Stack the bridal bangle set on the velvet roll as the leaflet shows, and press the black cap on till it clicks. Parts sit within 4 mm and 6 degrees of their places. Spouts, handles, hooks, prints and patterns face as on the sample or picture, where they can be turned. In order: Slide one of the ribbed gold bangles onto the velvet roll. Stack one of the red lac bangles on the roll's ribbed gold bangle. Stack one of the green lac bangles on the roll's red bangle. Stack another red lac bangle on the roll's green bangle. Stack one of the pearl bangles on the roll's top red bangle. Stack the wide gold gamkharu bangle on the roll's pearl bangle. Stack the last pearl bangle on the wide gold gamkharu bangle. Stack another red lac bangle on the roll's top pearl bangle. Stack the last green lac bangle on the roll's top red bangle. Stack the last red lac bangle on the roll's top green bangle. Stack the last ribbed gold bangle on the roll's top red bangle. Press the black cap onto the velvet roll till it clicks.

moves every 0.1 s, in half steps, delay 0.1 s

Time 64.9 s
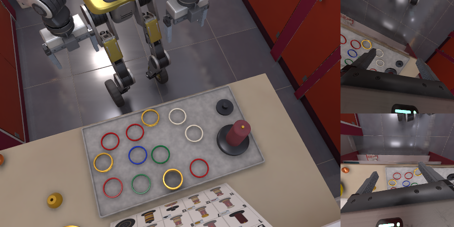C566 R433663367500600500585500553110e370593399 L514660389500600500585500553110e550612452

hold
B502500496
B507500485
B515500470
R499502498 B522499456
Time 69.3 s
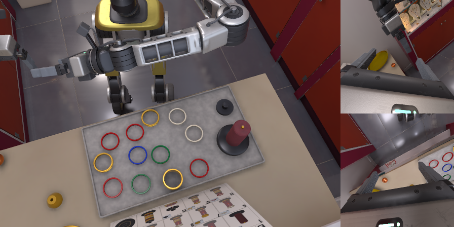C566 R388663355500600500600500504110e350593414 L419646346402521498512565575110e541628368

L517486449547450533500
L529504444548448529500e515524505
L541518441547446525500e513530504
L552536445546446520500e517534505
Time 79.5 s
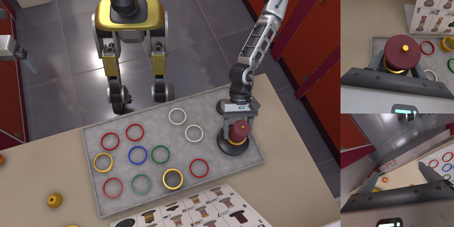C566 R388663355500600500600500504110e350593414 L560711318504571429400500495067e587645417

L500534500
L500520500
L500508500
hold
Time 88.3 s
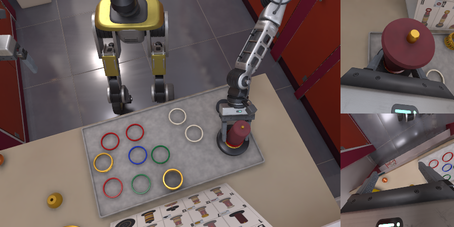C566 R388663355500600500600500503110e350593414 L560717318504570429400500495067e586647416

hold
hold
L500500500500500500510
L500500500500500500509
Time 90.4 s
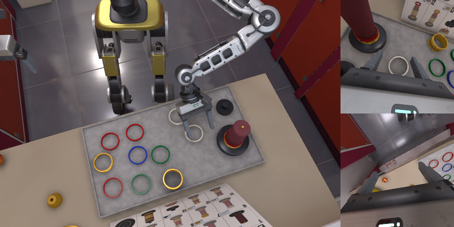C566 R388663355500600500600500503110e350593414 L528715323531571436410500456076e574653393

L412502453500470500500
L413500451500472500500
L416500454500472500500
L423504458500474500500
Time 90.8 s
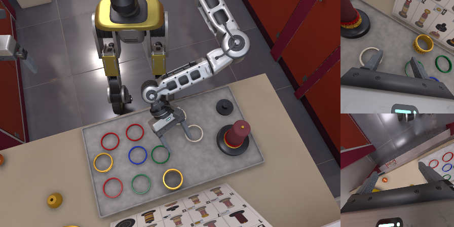C566 R388663355500600500600500503110e350593414 L509715313545570445423500437076e551659374

L438512464500480500500
L454520474500486500500
L473522486500492500500
L487520494
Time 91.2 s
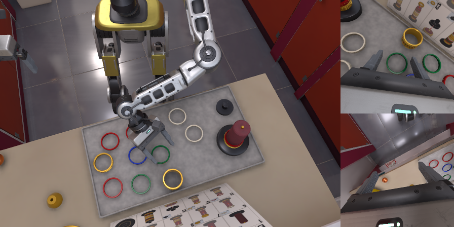C566 R388663355500600500600500504110e350593414 L497718306553571453433501426076e530663367

L497512497
hold
L500502500
hold
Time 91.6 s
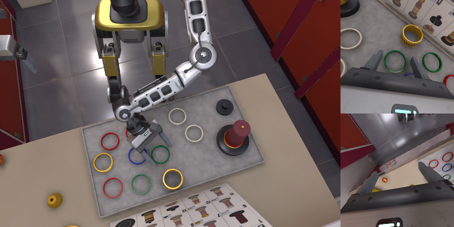C566 R388663355500600500600500504110e350593414 L496720306553571453433500426076e527664367

hold
hold
L500506500e499494498
L500512500
L500516500
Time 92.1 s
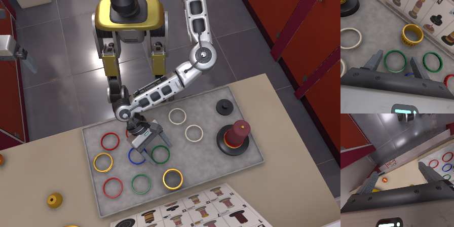C566 R388663355500600500600500503110e350593414 L496721306553571453433500426076e527664367

L500516500
hold
hold
L499500502499500502495
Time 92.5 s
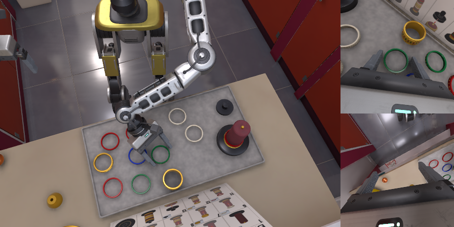C566 R388663355500600500600500503110e350593414 L496724306553571453433500426076e527665367

hold
L500502500500500500495
hold
L500500500500500500495
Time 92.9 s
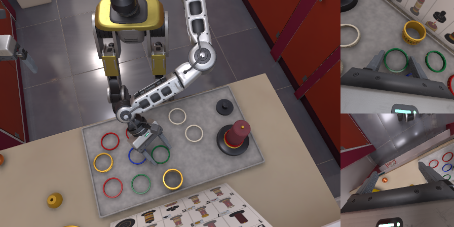C566 R388663355500600500600500503110e350593414 L496724306552571452433500426068e527665367

hold
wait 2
L500490500
L502478501
L512462502500504500500
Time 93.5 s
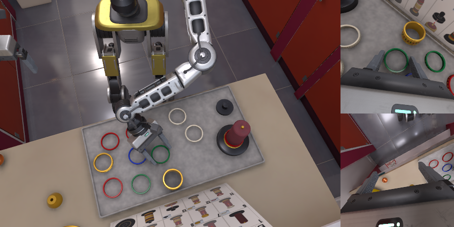C566 R388663355500600500600500504110e350593414 L496723306552571452433500426068e527665367

L526452504500508500500
L546450508500516500500
L563450513501522498500
L574448516500526500500
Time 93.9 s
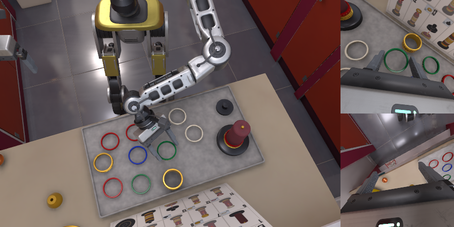C566 R388663355500600500600500503110e350593414 L503713307548571448426500432068e537660368

L583442517500528500500
L585440515500528500500
L585440517502528501500
L585440517500530500500
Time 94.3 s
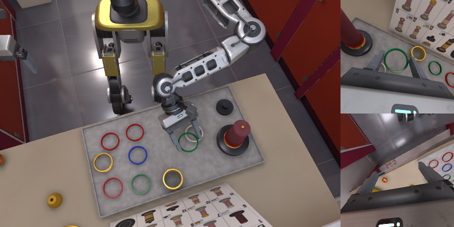C566 R388663355500600500600500503110e350593414 L521700311536571439414500449068e560651378

L585440517500530500500
L587444518501530498500
L587448518500530500500
L587464518500528500500
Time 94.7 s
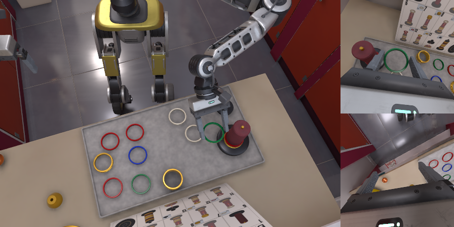C566 R388663355500600500600500503110e350593414 L539687314521571432404500470068e579644398

L583482517500528500500
L571496513500524500500
L555506510500520500500
L538510507501514498500
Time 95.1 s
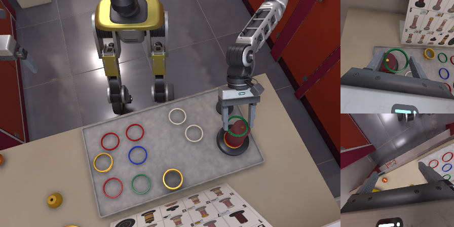C566 R388663355500600500600500503110e350593414 L556684318507571430401499489068e587641418

L524508505501508498500
L511510503
L502512501
L498512499
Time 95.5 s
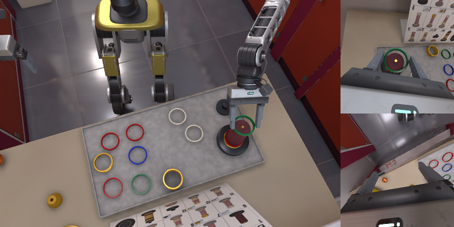C566 R388663355500600500600500503110e350593414 L560686319504571429400500495068e588641423

L498508499
hold
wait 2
L500508500
L502518501
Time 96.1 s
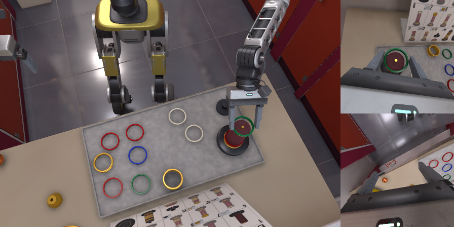C566 R388663355500600500600500504110e350593414 L560687319504571430400500495068e588642422

L502532501
L500546500
L500558500
L502564501
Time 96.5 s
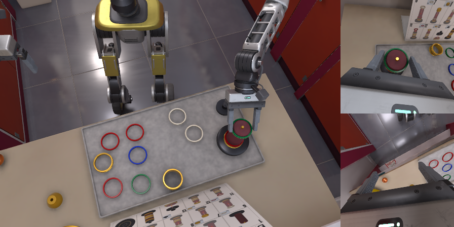C566 R388663355500600500600500503110e350593414 L560694319504571430400500495068e588643422

L500566500
L500564500
L500552500e496506484
L500540500
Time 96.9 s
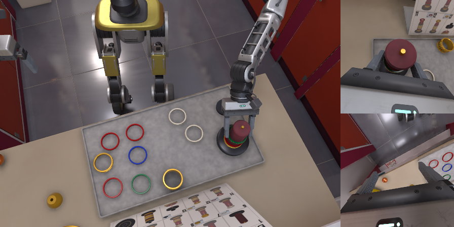C566 R388663355500600500600500503110e350593414 L560708318504571429400500495068e587646419

L500526500
L499518502
L500508500
hold
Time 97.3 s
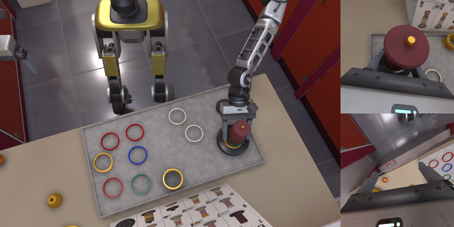C566 R388663355500600500600500504110e350593414 L560715319504571429400500495068e587647417

hold
hold
L500502500500500500510
L500502500500500500508
hold
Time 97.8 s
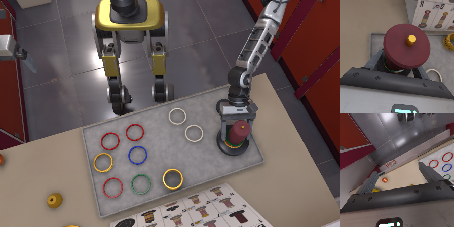C566 R388663355500600500600500503110e350593414 L560715319504571429400500495078e587647417

hold
L499498502
L500496508
L501492519
L497484539
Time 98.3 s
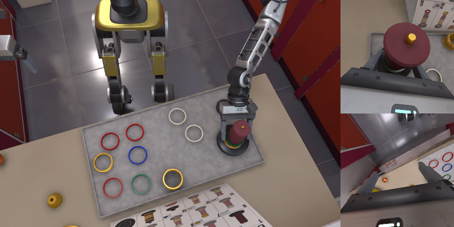C566 R388663355500600500600500503110e350593414 L560714320504571429400500495076e587647419

L490480553
L475480555500502500500
L456482547500504500500
L433490528500504500500
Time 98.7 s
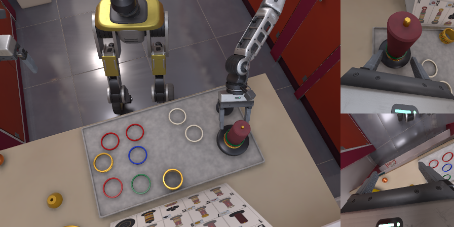C566 R388663355500600500600500504110e350593414 L558711329504571429400500495076e589645426

L414500509500506500500
L401506497500508500500
L398508490500508500500
L397508488500506500500
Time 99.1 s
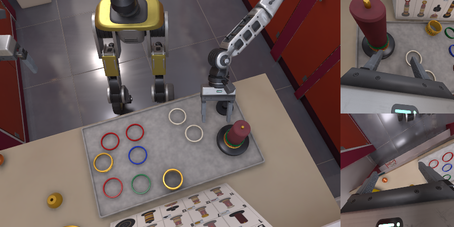C566 R388663355500600500600500503110e350593414 L540710333500571429400500500076e588647420

L397508490500506500500e467526417
L397506490500508500500e460522417
L397506488500508500500
L398508490502506501500
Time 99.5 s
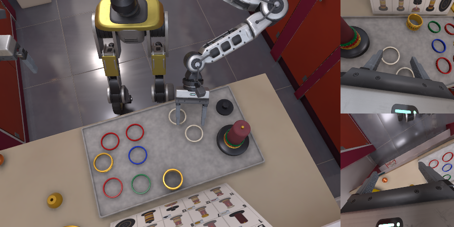C566 R388663355500600500600500503110e350593414 L518712331497570429400500505076e580653402

L397508490500506500500
L397508488500508500500
L397508490499508502500
L400508491500508500500
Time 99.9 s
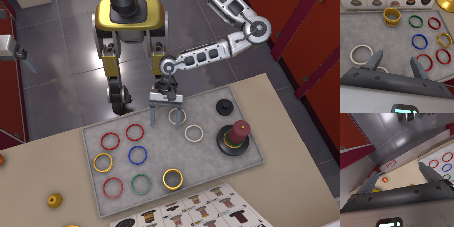C566 R388663355500600500600500503110e350593414 L495713328493571430400500510076e567659386

L405510490500506500500
L419518490500506500500
L439526494
L465526498
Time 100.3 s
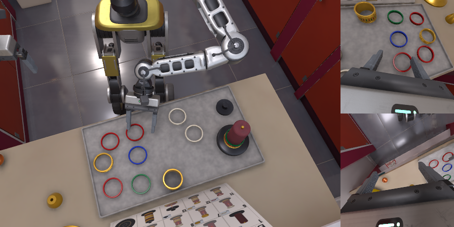C566 R388663355500600500600500503110e350593414 L475716326490571430401500515076e551665375

L485522500500502500500
L496512499
hold
hold
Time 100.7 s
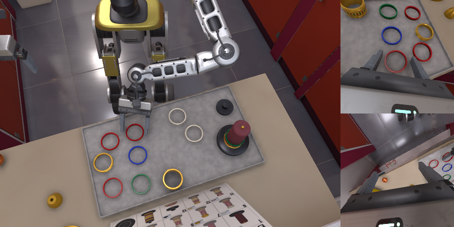C566 R388663355500600500600500504110e350593414 L470721326489571430401501516076e546667374

L500506500
L500514500
L500518500
L500516500
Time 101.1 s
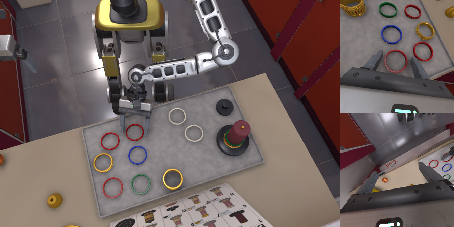C566 R388663355500600500600500503110e350593414 L470722326489571430401500516076e546668374

hold
L500502500
hold
L500500500500500500495
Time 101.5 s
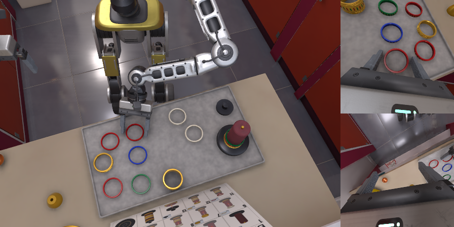C566 R388663355500600500600500503110e350593414 L470724326489571430401500516076e546669375

hold
L500500500500500500495
hold
L500500500500500500495
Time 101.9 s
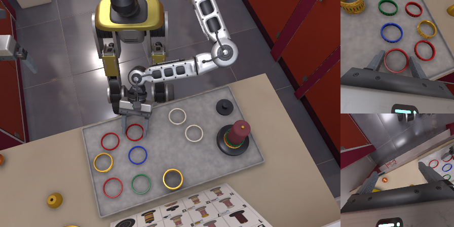C566 R388663355500600500600500503110e350593414 L470724326489571430401500516067e546669375

hold
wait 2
L500490500
L504478499
L518462497
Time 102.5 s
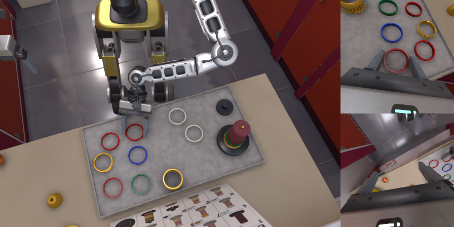C566 R388663355500600500600500503110e350593414 L470723326489571430401500516067e546669375

L535454496500498500500
L560454495500496500500
L583458494500494500500e567456528
L594456493500494500500
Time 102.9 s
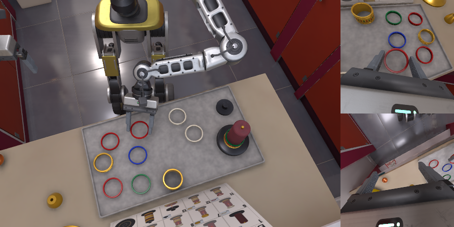C566 R388663355500600500600500504110e350593414 L478714325490571430401500514067e553663376

L598456492500492500500
L600456493500492500500
L600456493500494500500
L598456492500494500500
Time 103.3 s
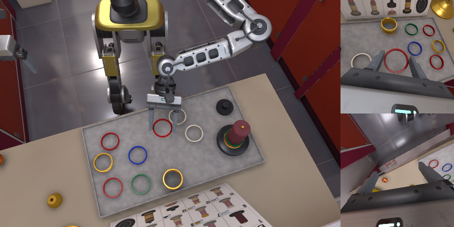C566 R388663355500600500600500503110e350593414 L499705323494571430400500509067e569654387

L598456492500492500500
L601456491500492500500
L601456491500492500500
L600454493500492500500
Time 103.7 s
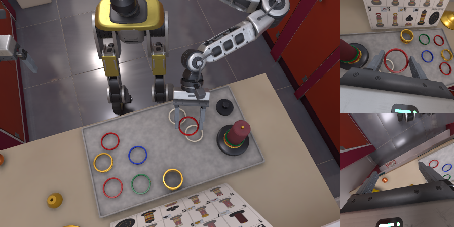C566 R388663355500600500600500503110e350593414 L520695322497571429400500504067e581647401

L598456492500494500500
L600462493500494500500
L598470492500492500500
L590486494501492498500
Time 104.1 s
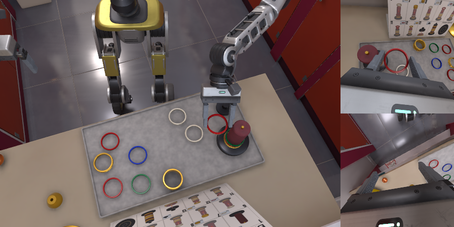C566 R388663355500600500600500503110e350593414 L542686320500571429400500499067e587642415

L575500493
L552506495500496500500
L532508497
L515512500
